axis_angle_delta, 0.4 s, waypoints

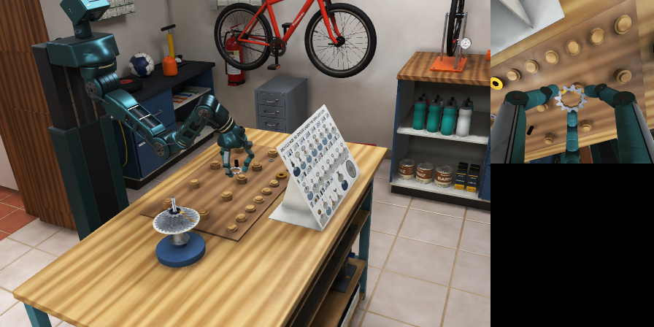R 624 56 138, 0 0 -100, -73 -68 0, 48, tips 0 -34 152, 27 16 152, -28 16 152. Base. Camera 1486 -1037 849, -53 72 -45, 82 57 -7

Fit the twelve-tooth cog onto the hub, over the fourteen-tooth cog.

position: 3.0 -15.3 5.9; rotation: 0.16 -0.65 -0.74 0.7; gripper: 3.3; thumb: 0.0 0.3 -0.1; index: -0.3 -0.3 -0.1; middle: 0.3 -0.2 -0.1
